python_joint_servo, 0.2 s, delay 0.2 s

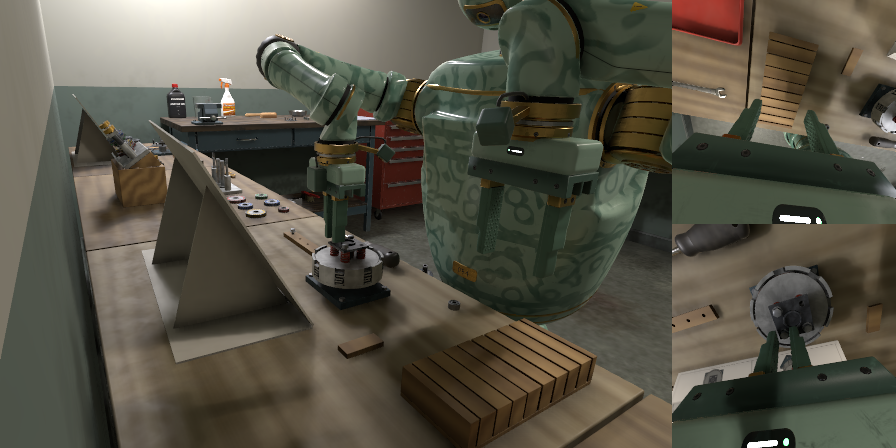R joints 122 26 -108 121 -104 87 -112, 404 -73 101, 0 1 -100, 6 100 1, 17. L joints 119 64 -89 132 147 -119 -71, 385 255 178, 1 0 -100, 0 -100 0, 60. Torso joints 237. Base. Camera 764 516 342, -50 -81 -31, -86 52 2
right.servo_j([2.128, 0.458, -1.878, 2.107, -1.823, 1.518, -1.951])
right.gripper.move(0.017)
left.servo_j([2.085, 1.120, -1.554, 2.297, 2.559, -2.085, -1.237])
left.gripper.move(0.060)
torso.move(0.237)
base.move(0.000, 0.000, 0.000)

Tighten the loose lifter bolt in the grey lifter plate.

right.servo_j([2.161, 0.447, -1.915, 2.104, -1.784, 1.472, -2.601])
